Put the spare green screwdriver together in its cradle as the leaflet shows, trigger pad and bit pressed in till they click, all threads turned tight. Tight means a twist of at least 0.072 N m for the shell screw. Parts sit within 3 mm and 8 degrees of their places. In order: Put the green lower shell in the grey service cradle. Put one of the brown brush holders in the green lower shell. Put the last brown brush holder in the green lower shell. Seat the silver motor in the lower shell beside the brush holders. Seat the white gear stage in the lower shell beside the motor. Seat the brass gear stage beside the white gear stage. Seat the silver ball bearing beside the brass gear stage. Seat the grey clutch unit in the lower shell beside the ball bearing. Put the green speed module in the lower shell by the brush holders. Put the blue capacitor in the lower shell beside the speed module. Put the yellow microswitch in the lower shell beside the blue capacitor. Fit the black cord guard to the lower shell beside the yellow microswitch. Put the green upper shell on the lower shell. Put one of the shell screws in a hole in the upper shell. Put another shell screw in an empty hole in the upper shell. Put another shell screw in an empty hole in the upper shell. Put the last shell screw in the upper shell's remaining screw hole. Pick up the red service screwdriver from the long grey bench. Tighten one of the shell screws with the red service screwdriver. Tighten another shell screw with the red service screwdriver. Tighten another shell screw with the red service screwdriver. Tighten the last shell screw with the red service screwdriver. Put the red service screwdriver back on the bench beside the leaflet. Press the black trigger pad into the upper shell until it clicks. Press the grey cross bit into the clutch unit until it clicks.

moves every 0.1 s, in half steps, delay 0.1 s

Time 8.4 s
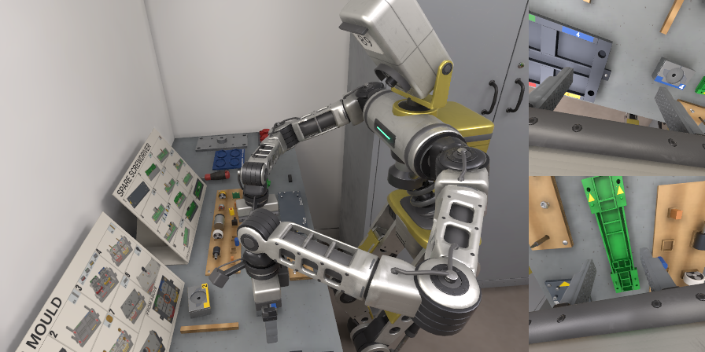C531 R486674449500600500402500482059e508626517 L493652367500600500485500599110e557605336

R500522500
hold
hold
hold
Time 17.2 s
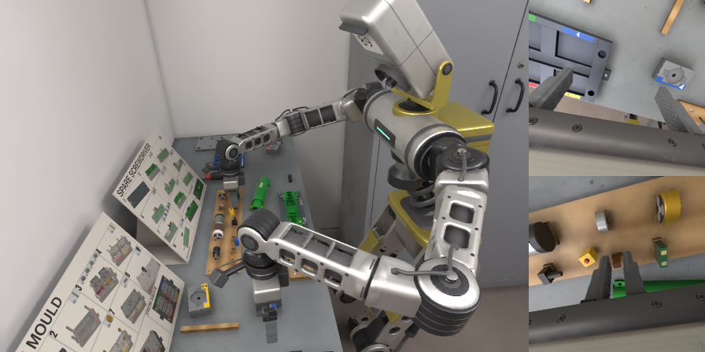C531 R462683504500600500496500600017e520627548 L493652367500600500485500599110e557605336

R500500500500500500491
hold
R500500500
hold
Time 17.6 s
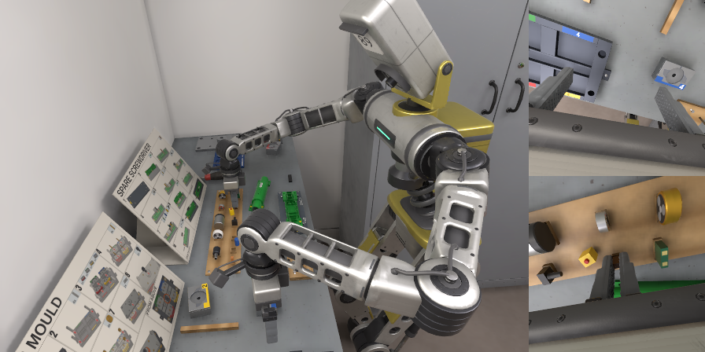C531 R463683504500600500495500600009e520627548 L493652367500600500485500599110e557605336

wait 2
R500480500
R500458500
R502440501
R509436500
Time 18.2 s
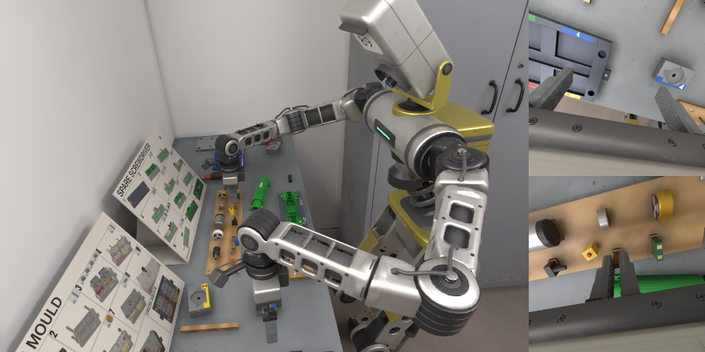C531 R463677504500600500495500600009e519625549 L493652367500600500485500599110e557605336

R538448499
R568466499
R591484501
R602494501
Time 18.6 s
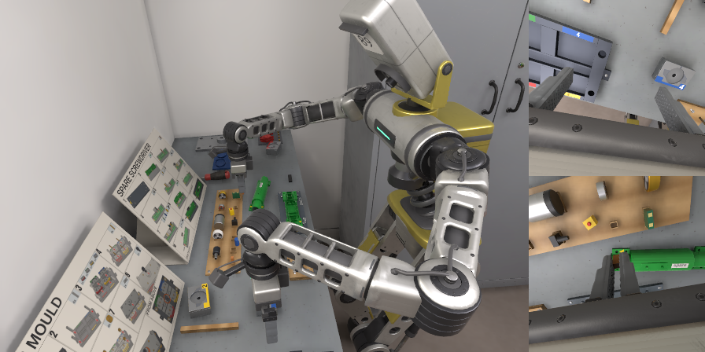C531 R473667504500600500495500600009e522623554 L493652367500600500485500599110e557605336

R609500500e546492551
R609502500
R607504499
R598508500
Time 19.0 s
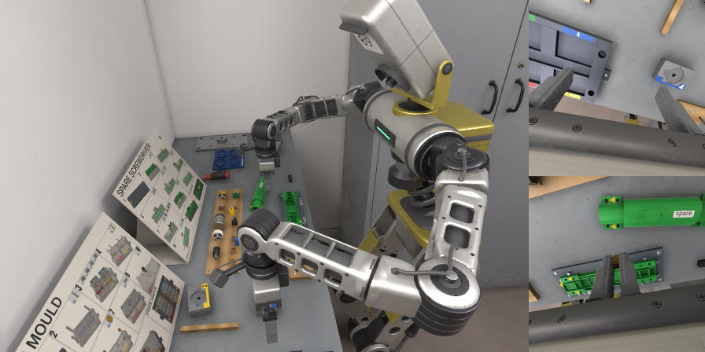C531 R495667504499600500495500600009e531621564 L493652367500600500485500599110e557605336

R570526500
R541544501
R518552499
R505546498
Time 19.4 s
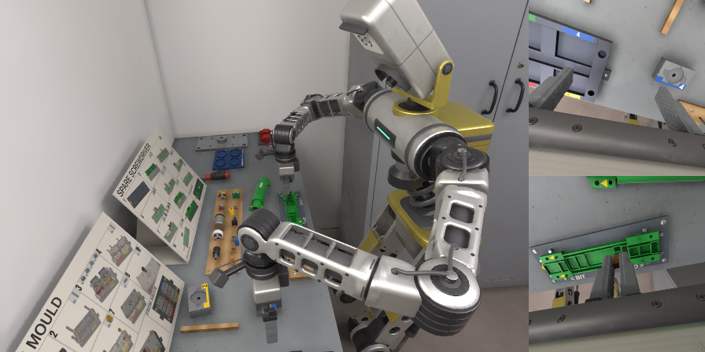C531 R509673504500600500495500600009e538622570 L493652367500600500485500599110e557605336

R501528498
hold
hold
R500500500
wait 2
R499502502500502500500
R499508502
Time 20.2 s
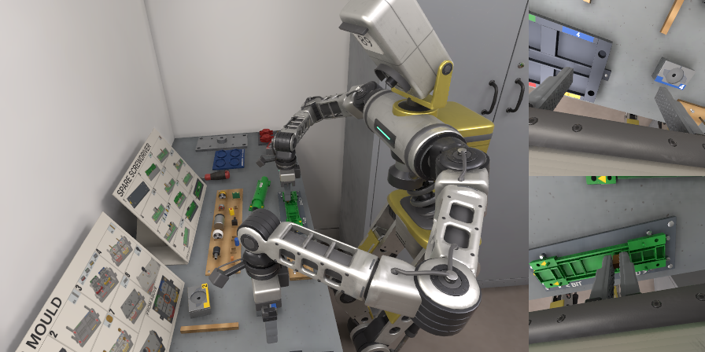C531 R509678504500600500495500600009e539624569 L493652367500600500485500599110e557605336

R500512500
R501514498
R500512500
R500508500
